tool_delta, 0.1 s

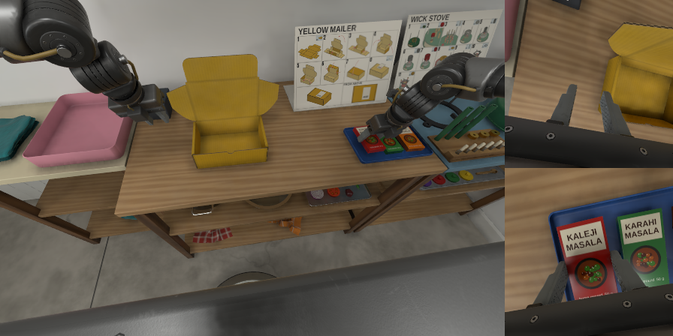R 420 525 501, -5 96 29, 98 -1 18, 60. L -270 390 441, 3 92 38, 99 -9 13, 35. Base. Head -8 55. Camera 570, 0 82 57, 100 0 0

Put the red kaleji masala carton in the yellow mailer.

R516490452500500500494 L500500500 B500500500
